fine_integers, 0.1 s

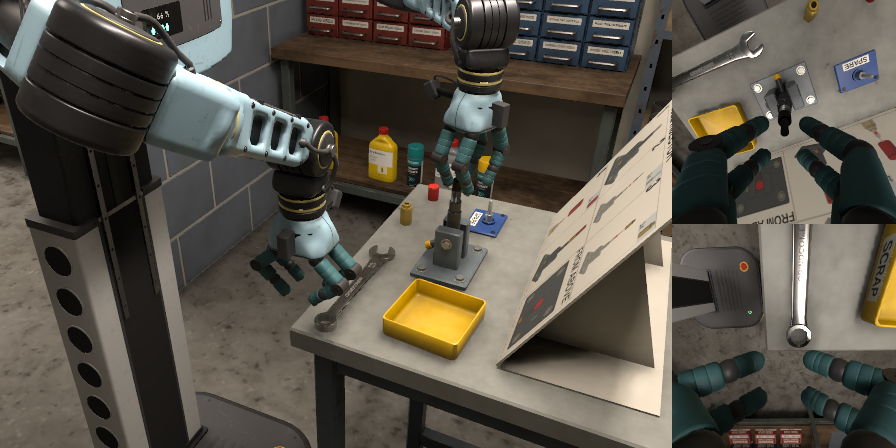R 344 -85 56, 0 0 -100, 100 -3 0, 29, tips 19 -23 109, 19 23 109, -19 23 109, -19 -23 109. L 493 141 163, -1 0 -100, 41 91 0, 28, tips 18 22 132, 19 -22 131, -19 -21 131, -19 21 131. Base. Camera 682 -688 575, -38 77 -51, 90 43 -1
34375,-8549,5605,-22557,-21847,-50,2911,1858,-2253,10863,1857,2278,10923,-1857,2251,10925,-1857,-2258,10876,49307,14112,16324,-6596,-30626,33,2762,1836,2197,13158,1857,-2185,13117,-1857,-2106,13124,-1857,2138,13102,0,0,0

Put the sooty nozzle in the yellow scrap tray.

34380,-8574,5595,-22558,-21844,-41,2946,1858,-2334,10855,1857,2339,10889,-1857,2304,10866,-1857,-2253,10886,49305,14127,15443,-6610,-30680,50,2779,1837,2191,13161,1857,-2188,13116,-1857,-2102,13130,-1857,2096,13111,8,-8,0
